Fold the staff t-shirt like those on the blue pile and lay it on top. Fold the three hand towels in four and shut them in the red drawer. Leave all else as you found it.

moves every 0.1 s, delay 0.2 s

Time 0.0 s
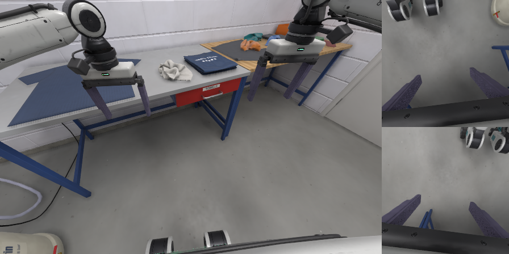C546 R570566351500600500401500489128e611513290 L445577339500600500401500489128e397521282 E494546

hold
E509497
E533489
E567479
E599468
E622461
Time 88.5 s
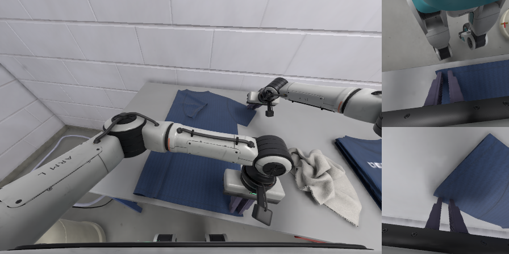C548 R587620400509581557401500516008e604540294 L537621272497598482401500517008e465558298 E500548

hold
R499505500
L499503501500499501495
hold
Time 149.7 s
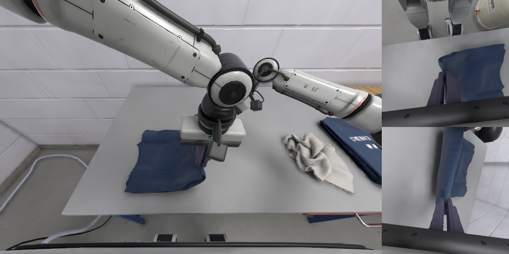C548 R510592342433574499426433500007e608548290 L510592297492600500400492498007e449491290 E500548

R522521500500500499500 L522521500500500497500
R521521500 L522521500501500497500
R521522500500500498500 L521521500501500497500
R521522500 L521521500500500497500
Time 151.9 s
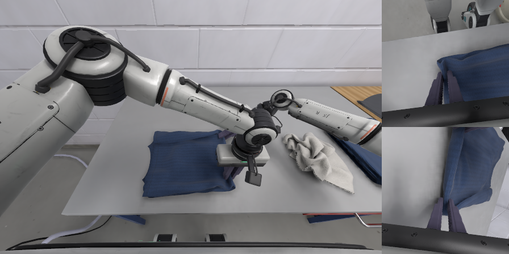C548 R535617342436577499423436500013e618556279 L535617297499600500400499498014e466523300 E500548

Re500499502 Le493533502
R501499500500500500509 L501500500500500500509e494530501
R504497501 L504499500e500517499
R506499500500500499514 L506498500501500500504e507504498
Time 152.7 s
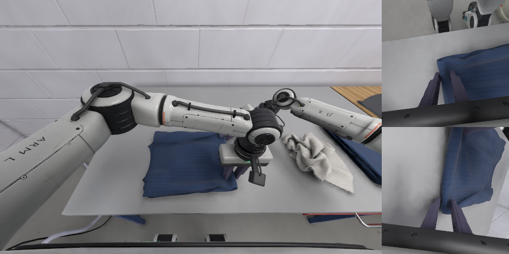C548 R538616342437578499422437499027e619554278 L538617297500600500400500498027e463541302 E500548

R503498500
R501499500
L500500500
hold
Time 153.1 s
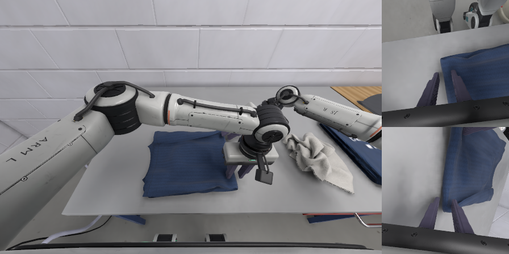C548 R540615342438579499421438499032e619553278 L540615297500600500400500498032e465541301 E500548

R503495501500500498508 L499495500500500500507
R511481501500500492500 L496481501
R518469500499500488512 L491470502500501500512
R520468499499502487500 L488468501500502500500
R519474497499505488500 L484471502500504500500
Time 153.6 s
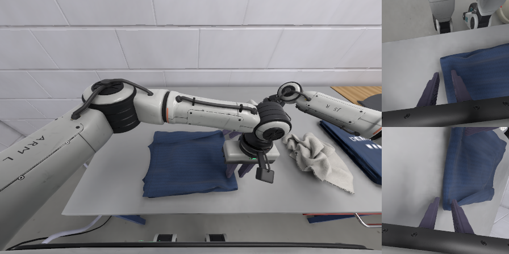C548 R542611342442582499418442499035e620550278 L539611297500600500400500498038e464539301 E500548

R518478495498508490500 L480474503500507500500
R517480494498511492500 L475475505500509500500e477483504
R517481493498512492500 L470475506499510501500e471486504
R517482491497512492500 L466476507499510501500e467490503
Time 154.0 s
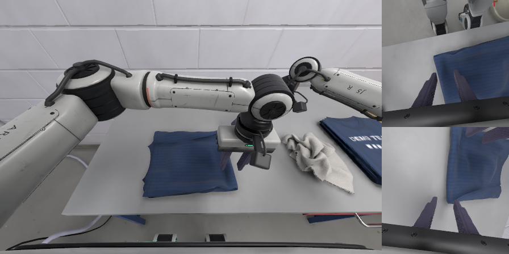C548 R551599341458591502410458507044e622542278 L532598298500600500400500504044e457533303 E500548

R516484491497512492500 L464479508500510501500e467490501
R515486491497512492500 L463480509500510500500
R514487491498511492500 L463482509500510501500
R512489491498511492500 L464486509500510501500
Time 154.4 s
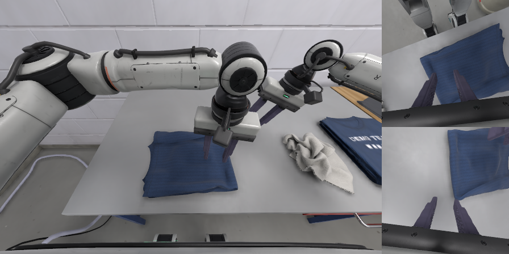C548 R559590337472596506408471528044e625535275 L516586302500600500402500522044e438526304 E500548

R511492491497512492500 L467490509499510501500
R508494491497512493500 L470493509499511501500
R506496492498513495500 L474497509500512501500
R504497493498514497500 L477500509500512500500
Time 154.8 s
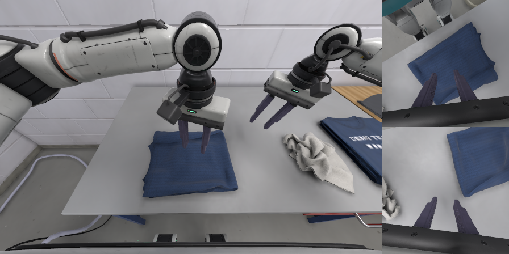C548 R564585333484599507412483545044e625532274 L500580306500600500407500537044e425526302 E500548

R503498493498514498500 L479500510500512500500
R502498492497514498500 L479500512500512501500
R502498491497514498500e501493498 L480500513500513501500
R501498491498514499500e501495498 L482500515500513500500
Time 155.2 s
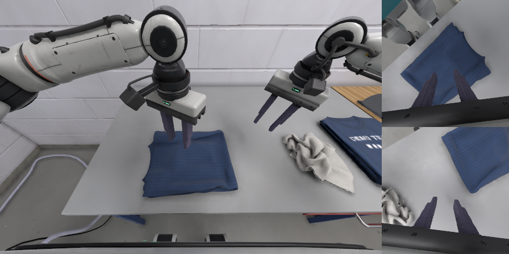C548 R566584330490599507421488561044e625531274 L491580309501600500414501552044e418527300 E500548

R501498491498514499500e502497497 L483500516500513500500
R501499490498514499500e501498498 L484500517500513501500
R500498489498514498500 L485500518500513501500
R500498489498514498500 L486500518500512500500
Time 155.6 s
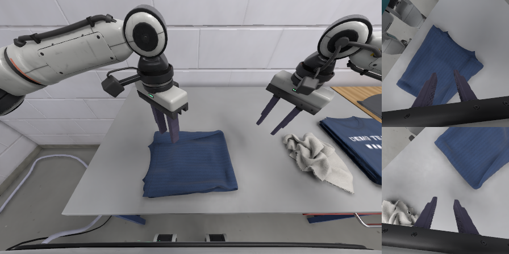C548 R567583326494600505438492578044e626529273 L482580316500600500428500570044e411529298 E500548

R499499490498514499500 L488500519501512500500
R499499489498514499500 L489500520501513500500
R498499488498514499500 L490500521500513500500
R498500489498514499500 L491500521500512500500
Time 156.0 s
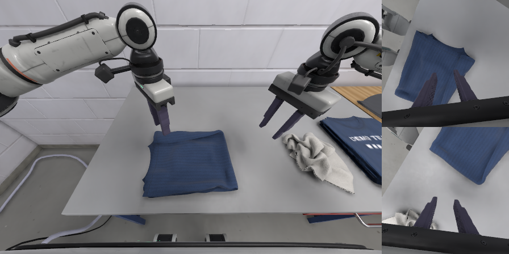C548 R567583322497600503455496589044e626529272 L477580323500600500441500581044e409530297 E500548

R498500490498512499500 L493500519500511500500e501496500
R498500492498510499500 L495500515501509500500e502497501
R498500494498507499500 L497500511501507500500e502499501
R498500495499505499500 L498501508501504500500
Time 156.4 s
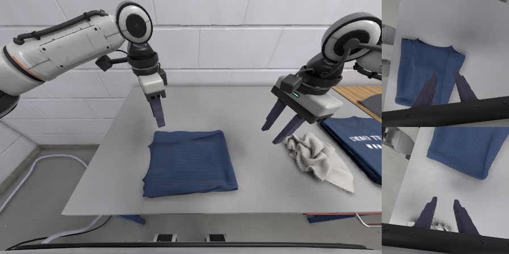C548 R566582316499600501476499597044e626528272 L472580333500600499459501591044e409529297 E500548

L499500504500502500500
L500499501
hold
hold
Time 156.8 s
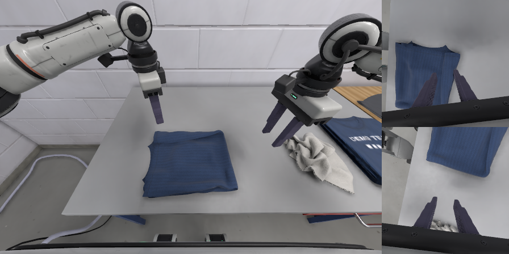C548 R565583315501600500482500598044e626528273 L472580336500600499464501593044e409530297 E500548

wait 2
B499500507
B499500523
B500500540
R499500501 B501500549
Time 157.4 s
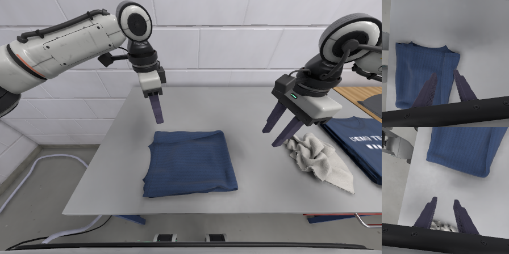C548 R565583315500600500482500598044e625528273 L472580336500600499464500593044e409529297 E500548

B500500547
L500500500 B500500536
B500500518
hold
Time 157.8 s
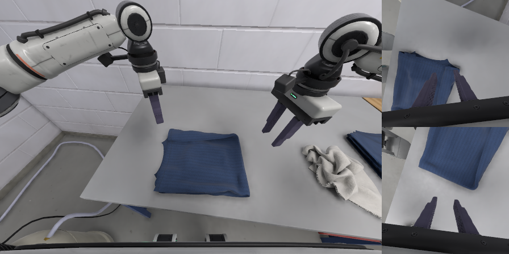C548 R565583315501600500482500598044e625528274 L472580336500600500464501593044e408529296 E500548

hold
R501500499 L501500500
hold
hold
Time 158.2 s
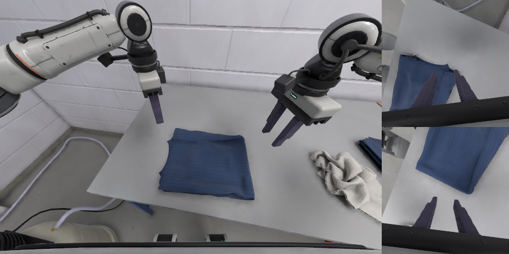C548 R565583315501600500482500598044e625528273 L472580336500600500464500593044e409530297 E500548

R496500498500502500500 L500500501500503500500
R492500496500505500500 L501500501500505500500
R487500495500507500500 L501501502500508500500
R484501494500509500500 L502502502500510500500
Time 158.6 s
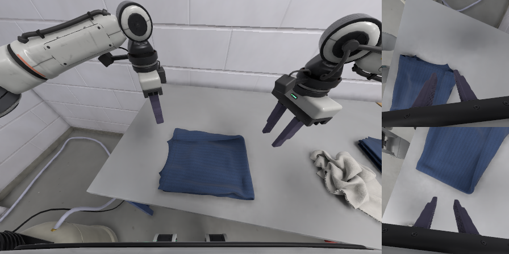C548 R565583315500600500483500599044e625528273 L472580336500600500466500594044e409530298 E500548

R481501493500511500500 L502502502500512500500
R479501492500513500503 L502502503500514500503
R477502491500513500500 L502503504500515500500
R477503491500513500500 L502504504500515500500
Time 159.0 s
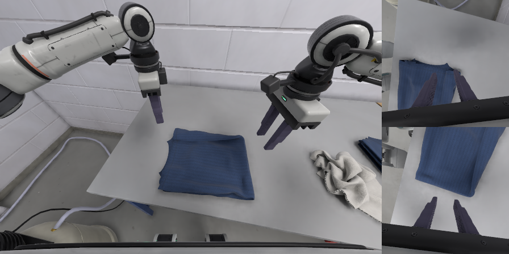C548 R558583312501600500497500600044e623527276 L472581337500600499480501598044e411530298 E500548

R478503492500514501500 L502504503501514500500
R478503492500514501500 L502504503501514500500
R478503492500513500500 L502504503500515500500
R478504493500513500500 L502505503500515500500
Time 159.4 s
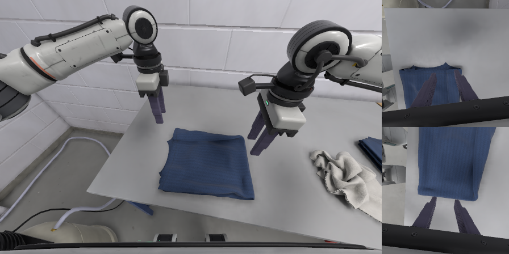C548 R547584308500600500520500598047e616526283 L473583339500600500505500600047e412531299 E500548

R478504494500513501500e484494512 L502506502500514500500
R478504493500513501500 L502506502500514500500
R478504493500513500500 L502505503500515500500
R478505494500513500503 L502505503500515500503
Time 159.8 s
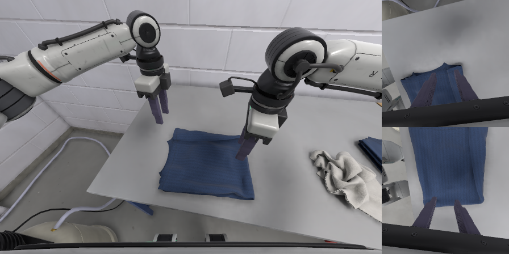C548 R538586305500600500537500593047e611525288 L474585340500600500525500597047e413532299 E500548

R478505494500513501500 L502506503500514500500
R478505494500513501500 L502506502500514499500e500500500
R478505495500513500500 L502506502501515499500
R479505495500513500500 L502506503501515500500
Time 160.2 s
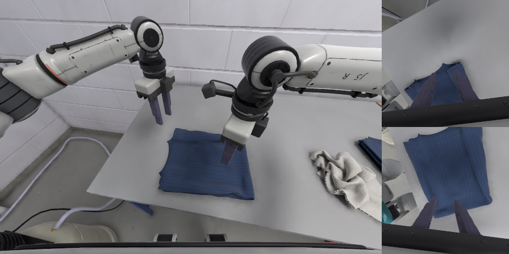C548 R529588302500600500555500584049e603524293 L475587341500600499546501589047e414534300 E500548

R479505495501513500500 L502507503501514499500
R479506495501513499500 L503507502501514498500
R479506496501513498500 L503508502501514497500
R479507496501513498500 L503508502501514497500
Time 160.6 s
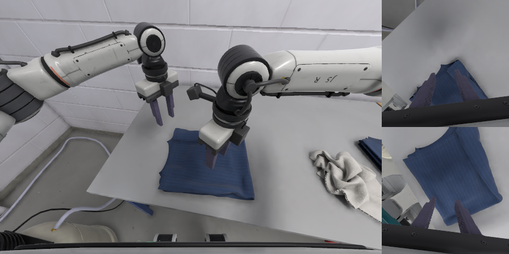C548 R519590299501600500571499571050e594523298 L476590342501600500565499576050e414534300 E500548

R479508496501513498500 L504508502501514497500
R479509496501513498500 L504509502501514497500
R479510496501513498500 L504511502501514497500
R480511497501513498500 L504511502502514497500
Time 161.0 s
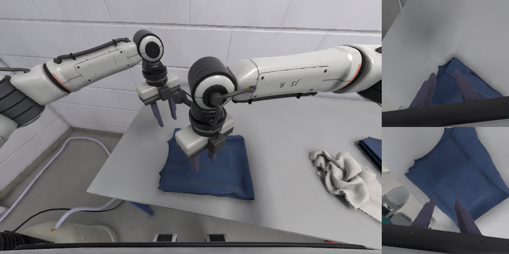C548 R509594297505600501585495553050e578522303 L478594343506600501581495558050e413538299 E500548

R480511497501513499500 L504511501502514497500
R479511497501513499500 L504511501501514497500
R479512497501513498500 L504511501501514497500
R479513497501513498500 L505512501501514496500
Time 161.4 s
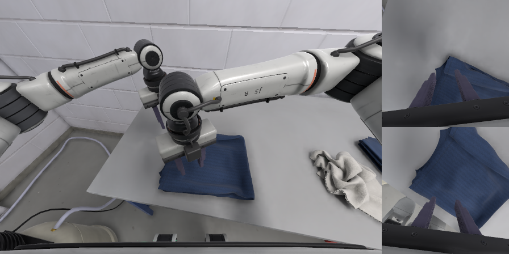C548 R501598296508600501593492537050e570523305 L479598344510600502591490541050e412541299 E500548

R480513497501512498500 L505513501501514497500e499505499
R480513498501512498500 L505514501502514497500
R480514498501513498500 L505514500502514497500
R480514498501513499500 L504514500501514497500
